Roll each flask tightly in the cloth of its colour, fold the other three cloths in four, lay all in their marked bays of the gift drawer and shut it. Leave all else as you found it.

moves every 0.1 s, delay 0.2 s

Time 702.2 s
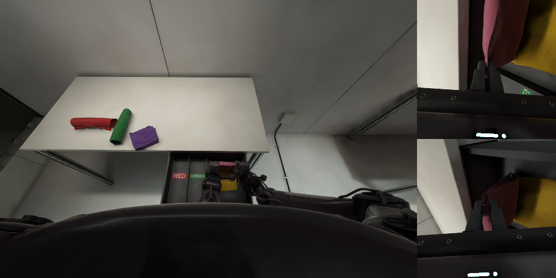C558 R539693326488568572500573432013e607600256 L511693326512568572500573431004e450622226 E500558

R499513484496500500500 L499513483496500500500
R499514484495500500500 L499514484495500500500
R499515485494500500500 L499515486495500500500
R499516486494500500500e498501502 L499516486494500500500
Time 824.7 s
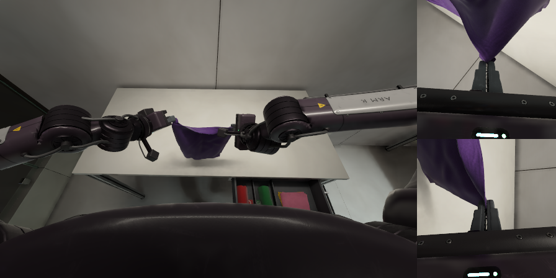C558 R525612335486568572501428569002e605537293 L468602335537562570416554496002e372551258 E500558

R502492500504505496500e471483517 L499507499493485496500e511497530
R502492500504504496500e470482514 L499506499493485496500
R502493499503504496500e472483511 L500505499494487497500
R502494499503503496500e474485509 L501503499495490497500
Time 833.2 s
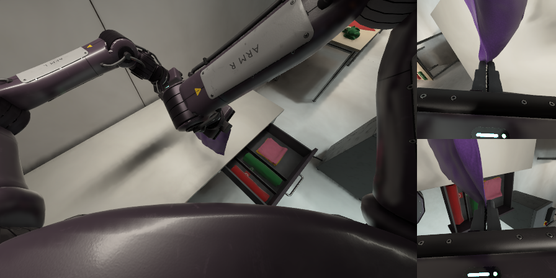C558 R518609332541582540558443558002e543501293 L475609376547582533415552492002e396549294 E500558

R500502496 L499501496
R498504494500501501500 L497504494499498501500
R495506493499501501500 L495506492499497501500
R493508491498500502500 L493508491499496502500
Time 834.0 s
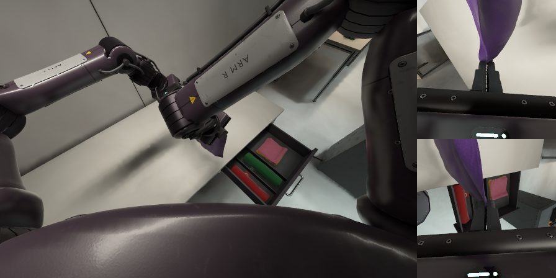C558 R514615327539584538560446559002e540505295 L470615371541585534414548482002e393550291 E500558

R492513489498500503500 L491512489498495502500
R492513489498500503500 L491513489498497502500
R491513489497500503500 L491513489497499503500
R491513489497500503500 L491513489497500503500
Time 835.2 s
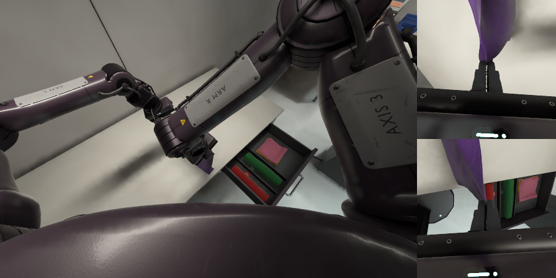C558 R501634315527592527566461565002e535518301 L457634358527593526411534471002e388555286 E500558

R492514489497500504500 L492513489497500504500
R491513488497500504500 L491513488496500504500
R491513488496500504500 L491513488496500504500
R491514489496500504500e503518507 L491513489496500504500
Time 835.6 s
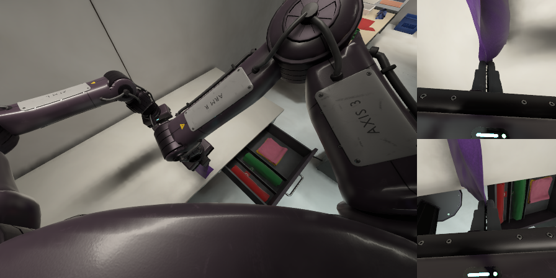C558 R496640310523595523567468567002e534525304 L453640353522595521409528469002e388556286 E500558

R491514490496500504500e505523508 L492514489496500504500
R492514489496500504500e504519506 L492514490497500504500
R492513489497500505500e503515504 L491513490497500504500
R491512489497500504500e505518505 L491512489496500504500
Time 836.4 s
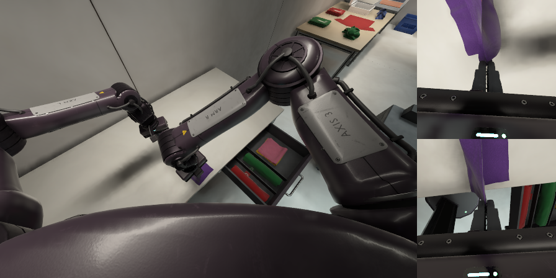C558 R488652302512599512570483569002e537541308 L445652345512599510407515467002e389559287 E500558

R499503496e501508501 L498502496499500501500
Re502508501
hold
hold
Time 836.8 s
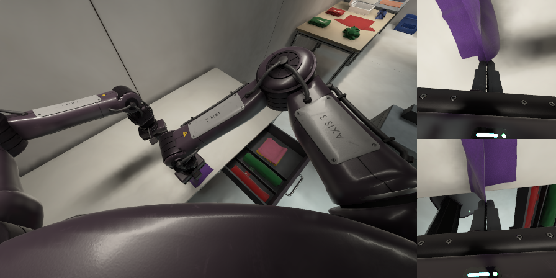C558 R487654300510599510570485570002e538544309 L443654344510599509406512467002e389559287 E500558

hold
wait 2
R501500499499500501500 L502500499
R502502500498500502500 L503502500500501501500
R504504502497500503500 L504504502499501502500
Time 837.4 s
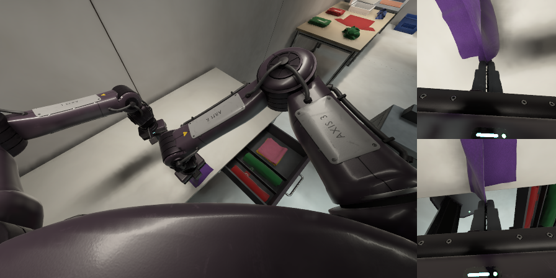C558 R487654300510599510570485570002e539544309 L443654344510599509406512467002e389559287 E500558

R505505503497500504500 L506505504498502503500
R505507504495500505500 L507507505497503504500e517500516
R506509505494500506500 L508508506497503504500
R507510506494500507500 L508509506497503504500
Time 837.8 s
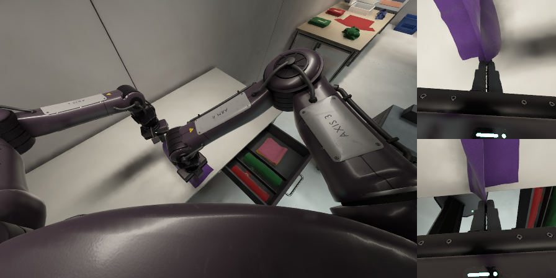C558 R488656302506600506571492570002e545545310 L445656345507600506405509469002e395560292 E500558

R507511505493500508500 L508511505497503504500
R506511505493500507500 L508511505497503504500
R506511505494500507500 L508511506498502504500
R506512505494500507500 L507511506498501503500
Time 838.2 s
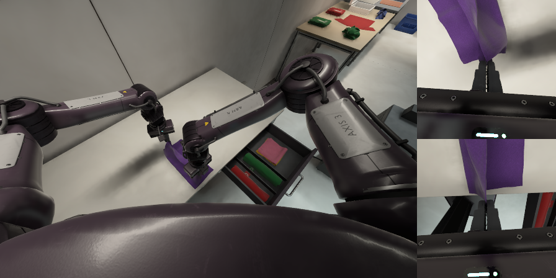C558 R490661305495600495571507570002e555549311 L448661348501600501404502473002e403562298 E500558

R507512505494500506500 L507511505498500502500
R507511504494500506500 L507511504499500502500
R506511505494500506500 L506511504499500502500
R506512504494500506500 L506511504498500502500
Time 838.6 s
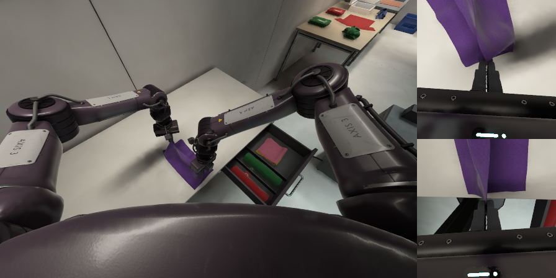C558 R492667307486598486569520569002e562553311 L451667351497600497403497475002e411565302 E500558

R506512504495500506500 L507511504498500502500
R506512504495500506500 L507511504499500502500
R507511505494501506500 L506511504499500502500
R506511505494501506500 L505511504499500502500
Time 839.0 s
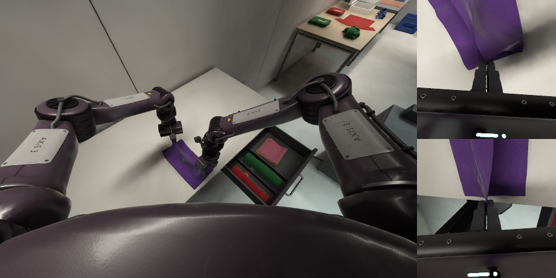C558 R495672310477595477567532567002e567558309 L453672354495600495403493475002e420568305 E500558

R506512505495500506500 L505511503499500502500
R505512504495500506500 L505511503499500502500
R505511504495500506500 L505510503499500501500
R505509503495500505500e501516496 L505509502499500501500
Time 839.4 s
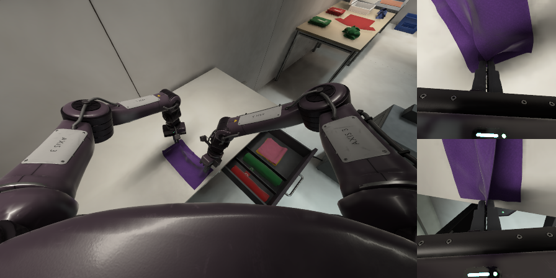C558 R497678312469590469564544563002e569564308 L455678356492599493404490475002e430572306 E500558

R503507502496500504500e500515496 L503507501
R502504501e498510498 L502504500500500501500
R501502500499500501500 L501502499
L500500498
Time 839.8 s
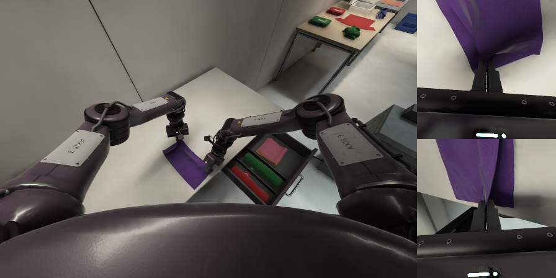C558 R498682314463585463561552560002e570569306 L457682358490599491404488475002e437574306 E500558

R500500499
hold
hold
hold
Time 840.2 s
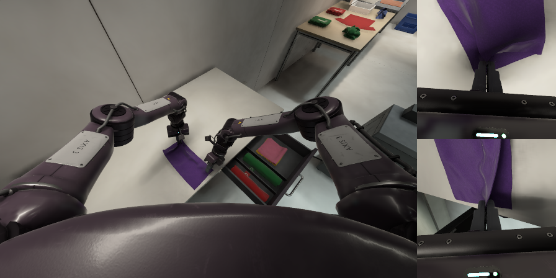C558 R499683314462585463560553559002e570570306 L457683358490599491404488475002e438575306 E500558

hold
L499498497
L499498496499500500500
R499499499
hold
L499499497
hold
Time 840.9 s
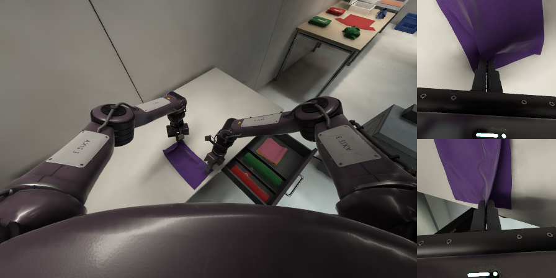C558 R499682314462585463560553560002e570570306 L457682358490599490404488475002e438575306 E500558

hold
L500499498
R501500499 L499500499
R502502500499500501500 L498501499
R502503500 L498503500
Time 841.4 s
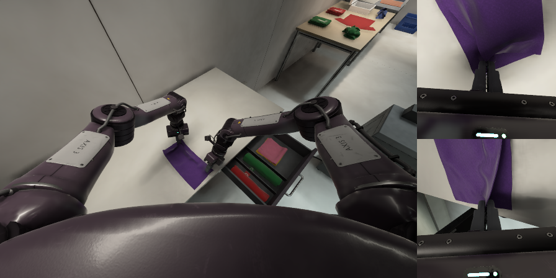C558 R499683314462585463560553560002e570570306 L457683358490599490404488475002e439575306 E500558

R502503500 L499504500
R502504501500500501500 L499505499500500501500
R502505501499500502500 L498506498499500502500
R502504500498500502500 L500504498e536511492
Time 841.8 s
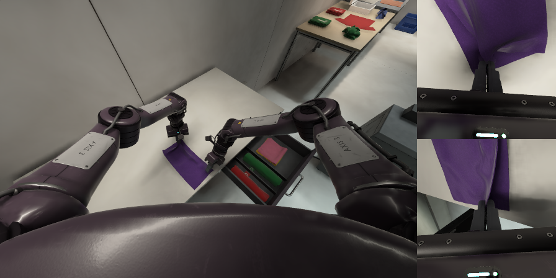C558 R499684315461584462560554559002e569571306 L456685359490599490404488475002e444578305 E500558

R502503500 L502501499500500501500e523507494
R501502500499500501500 L500500498500500502500
R500501499
L498499496
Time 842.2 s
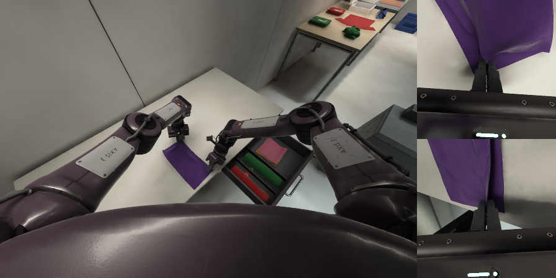C558 R500686316459582460559557558002e568573306 L456687360488599488404485475002e456581303 E500558

R500500499
hold
hold
hold
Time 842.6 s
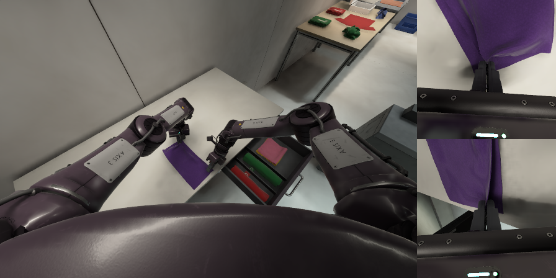C558 R500687316459582460558557558002e568573306 L456688361487599488404485475002e456582302 E500558

hold
L498497495500500499500e491494504
L498497494501499498500
L496499491502498497500
L497495494504498495500e457491505
L499489499507497493500e449492501
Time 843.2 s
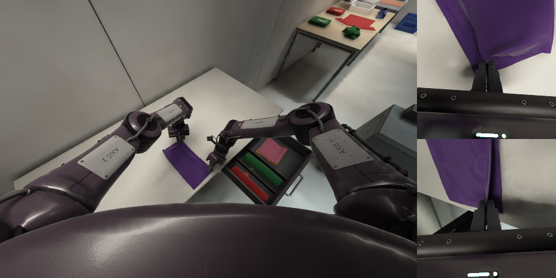C558 R500687316459582460558557557002e568574305 L456688360489599489404487474002e447578305 E500558

L500488499508496492500e451493496
R500499498 L500490497509496491500
L500492497509497491500
L500493498508496491500
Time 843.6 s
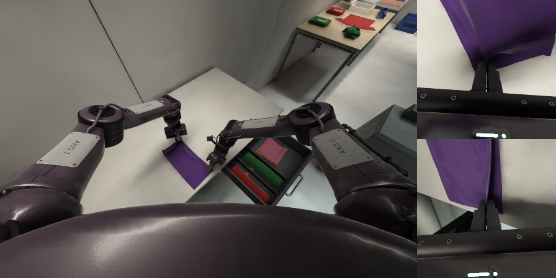C558 R500687316459582460558557557002e569573305 L456684360500600500405500469002e423573304 E500558

L501494498507496490500
L500494498507496490500
L500494498507495490500
L500494498507495490500
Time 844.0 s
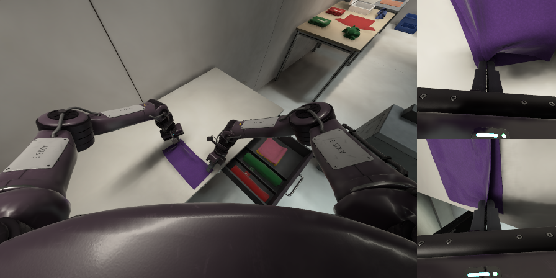C558 R500687316459582460558557557002e568573306 L455681360514598512408517464002e408573298 E500558

L499494498508496491500
L500493499508496491500
L500495498507496491500
L500496498506496492500
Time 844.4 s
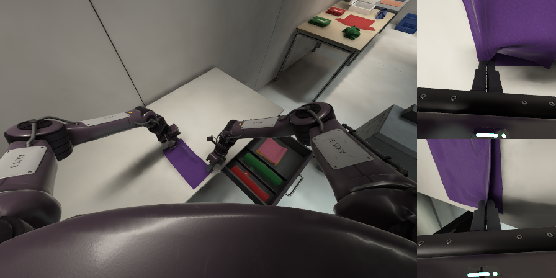C558 R500687316459582460558557557002e568573306 L455679359526593525415534461002e398574290 E500558

L500496499505497494500
L500497499503498496500
L501498499502499497500
hold
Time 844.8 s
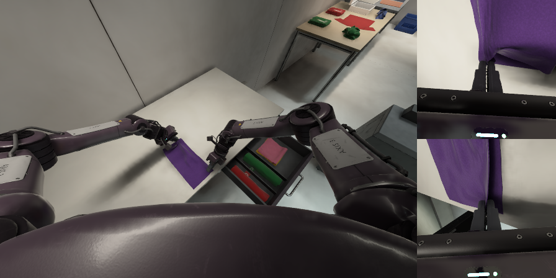C558 R500687316459582460558557558002e569573306 L455677359534588534421546459002e393574285 E500558

hold
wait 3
L502500499
hold
L501499499
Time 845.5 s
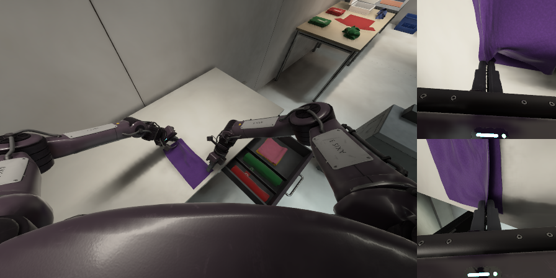C558 R500687316459582460558557557002e568573306 L455677360536587535422548460002e392575284 E500558

hold
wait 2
L501499499501499499500
L501499500501499498500
L502499500501498497500
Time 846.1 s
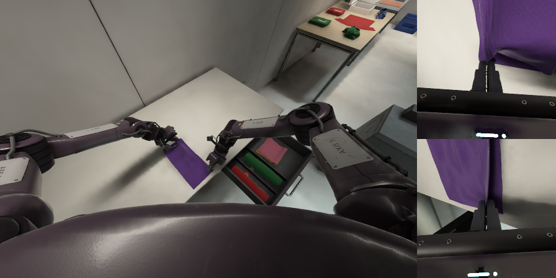C558 R500687316459582460558557557002e568573306 L455677360536586535423549459002e392575284 E500558

L502498501503497495500
L502499501504497494500
L502500501504496492500
L502500501504496491500
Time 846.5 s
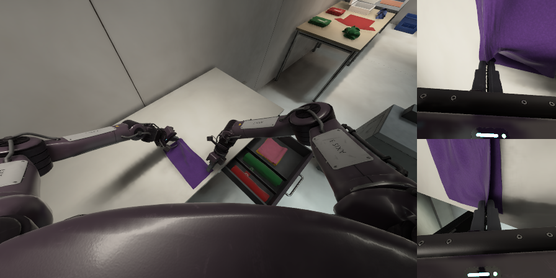C558 R500687316459582460558557557002e568573306 L455677360540582540428555458002e391576282 E500558

L501501500504495491500
L502501501504495491500
L502502501504495491500
L502503500504496492500
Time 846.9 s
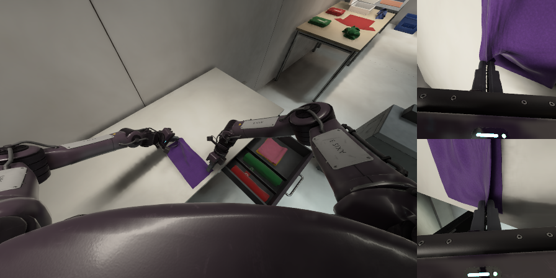C558 R500687316459582460558557557002e569573306 L456678361548574547440567457002e390580278 E500558

L502504500503496493500
L501505500502497494500
L501506499502498494500
L500506499502497495500
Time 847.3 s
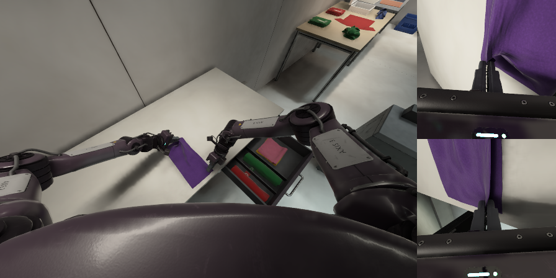C558 R500687316459582460558557557002e568573306 L456680362553566553450575457002e390584275 E500558

L500505498501497496500
L498504497500499498500
L497504495499500500500
L496504495498500502500
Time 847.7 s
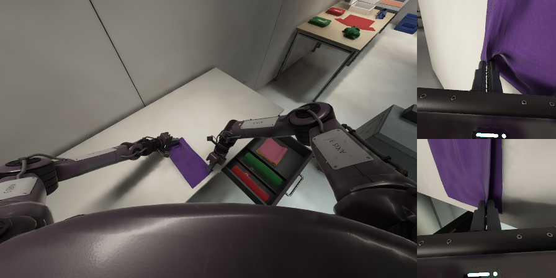C558 R500687316459582460558557557002e568573306 L455683362556562556456579456002e391586274 E500558

L496503495
L496502495498500502500
L495503494497500503500
L496502495498500503500
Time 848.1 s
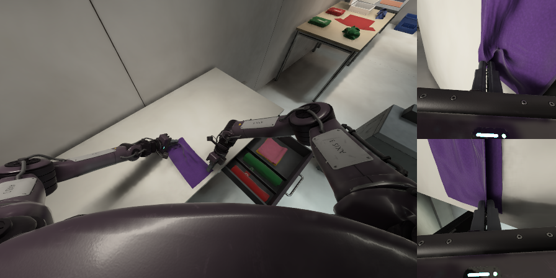C558 R500687316459582460558557557002e568574306 L453685360554565554454576454002e391586274 E500558

L497501496498500503500
L498501496498500502500
L499500497499500501500
L499500498499500501500
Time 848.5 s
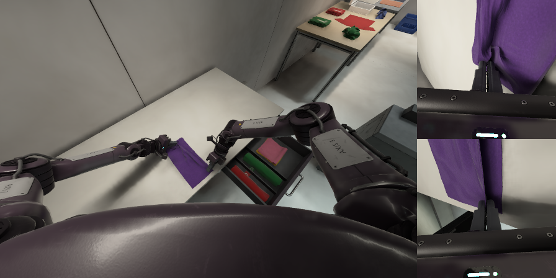C558 R500687316459582460558557558002e568573306 L452686358552569551451573452002e390585274 E500558

L500499499
hold
hold
hold
L501499500
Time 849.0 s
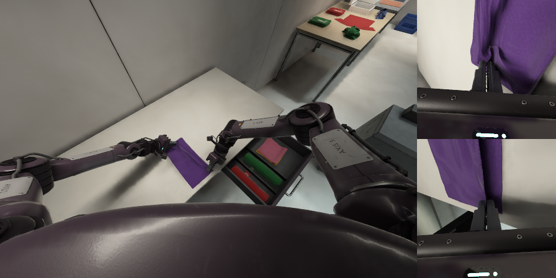C558 R500687316459582460558557558002e568574306 L451686358551570551451572451002e390585274 E500558

hold
L502498501
L503497502
L503497502
L504497503
L505497504
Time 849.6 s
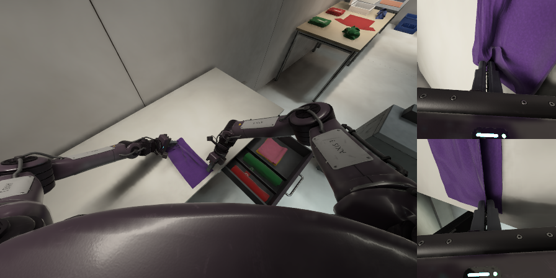C558 R500687316459582460558557557002e568574306 L452686359551570550451572451002e390585275 E500558

L505497504
L505498503
L505499503
L504500504
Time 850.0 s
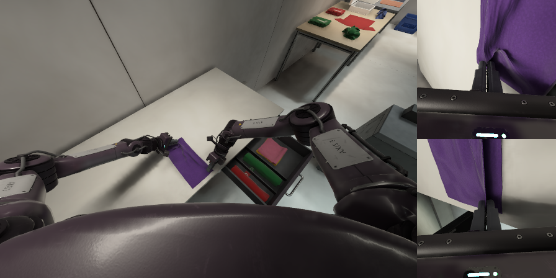C558 R500687316459582460558557557002e568574306 L454685361551570551451572451002e392585276 E500558

L504500504
L504499503
L503499502501499500500
L502500501
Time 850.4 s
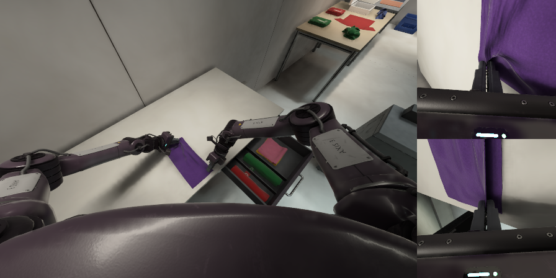C558 R500687316459582460558557558002e568573306 L456685363551570550451572451002e393586277 E500558

hold
L501499499
hold
hold
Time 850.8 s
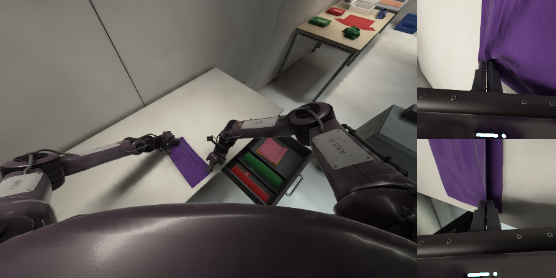C558 R500687316459582460558557557002e568573306 L456686363551569551451572451002e394586277 E500558

R501499499500500500510 L501499499500500500512
hold
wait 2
L501499499
hold
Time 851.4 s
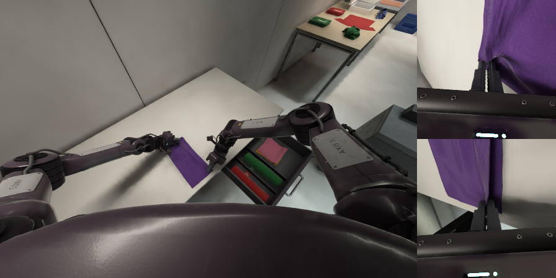C558 R500687316459582460558557557006e568573306 L456686364551569551451572451014e394586277 E500558

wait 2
L501499499
R502499499 L500499500
R503498500 L499499501
R504497503 L497498503
R506495504 L496498505
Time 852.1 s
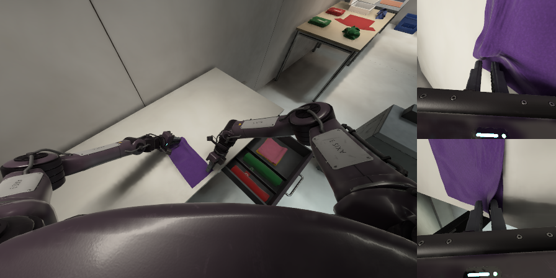C558 R501686316459582460558557557012e569573306 L456686364551569551451572451014e394586278 E500558

R507493505 L494498507500500501500
R508490505501499500500 L492496508499500502500
R508488504503499498500 L492493506497500503500
R507487503504500496500 L491490502496500504500
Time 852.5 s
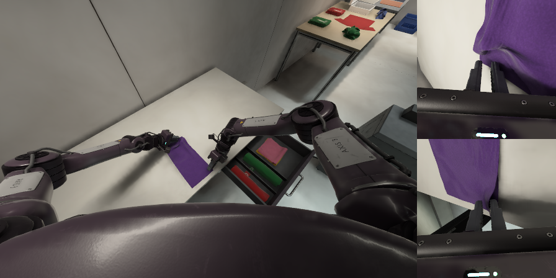C558 R503684319459582460558557558012e570571306 L453685367550570551451572451014e395585279 E500558

R506487502504500496500 L491488500496501504500
R505487501503500497500 L492487499496501504500
R504487500503500497500 L494487497496501505500e498486507
R503487500504500496500 L496486496496501506500
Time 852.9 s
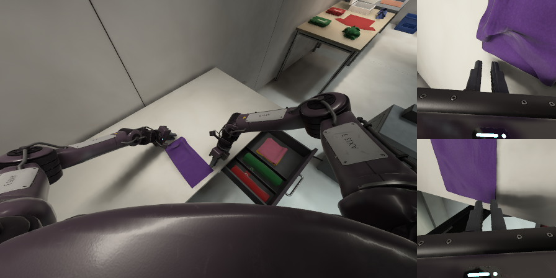C558 R505679320464586464561551561012e574565307 L449681368547575546446566447014e392581280 E500558

R503489500504500496500 L496485496497503506500
R503490500503500497500 L497486495498505505500
R502489500503500497500 L498486494499505505500
R501489499504500496500 L498485495499505506500
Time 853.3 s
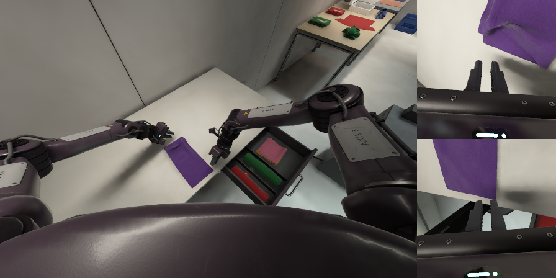C558 R506674321469590469564544563012e575560308 L446676367542581541439558446014e390575282 E500558

R501490499504500496500 L498484495498505506500
R501490499503499497500 L499485494498505506500
R501490499503500497500 L499486494499505506500
R501490499504500496500 L500485494499504505500
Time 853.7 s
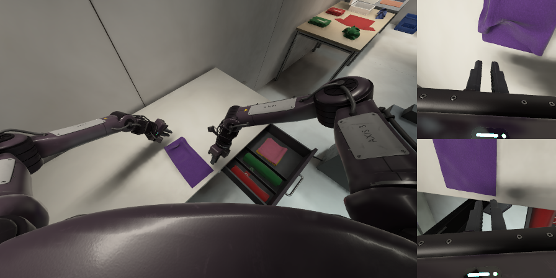C558 R507669321474593474566537566012e576556308 L445669365538585536431552450014e389570282 E500558

R501491498503500497500 L500485494498504505500
R500492498503500497500 L501486493498505505500
R501493498503500497500 L502488494499504504500
R500494498502500498500 L502491495499503503500
